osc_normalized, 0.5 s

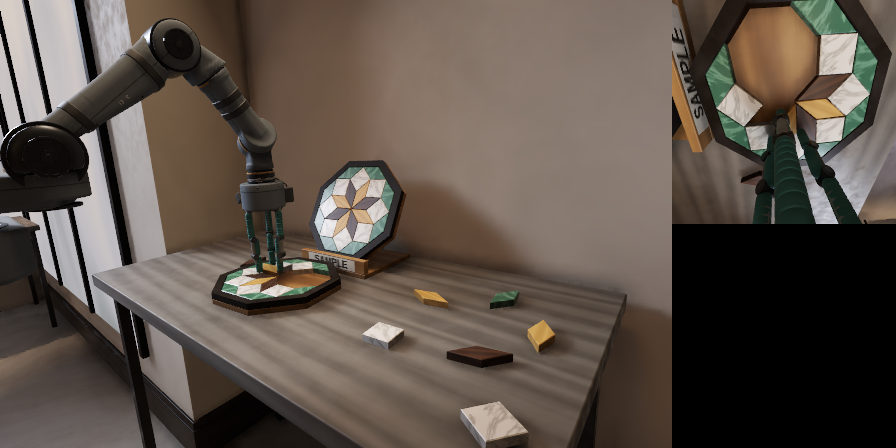R 582 -110 45, 1 1 -100, -71 -70 -1, 41. Base. Camera 76 -834 317, 70 68 -21, 69 -72 -6

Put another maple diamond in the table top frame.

[0.001, 0.000, -0.028, 0.000, 0.000, 0.000, 0.40, 0.000, 0.000, 0.000]
